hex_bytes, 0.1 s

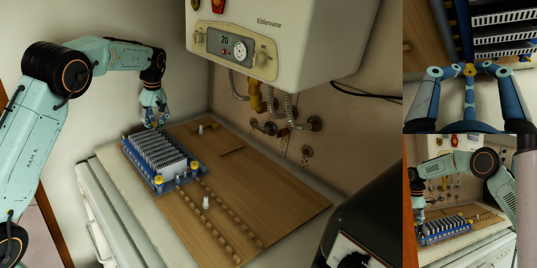R -171 505 886, -6 99 8, -100 -6 4, 19, tips 0 -18 146, 16 9 146, -14 8 146. Base. Camera 580, 1 53 85, 100 -1 0

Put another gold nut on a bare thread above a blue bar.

8027FE81D800800800F738008008008008008008068127F5800800800
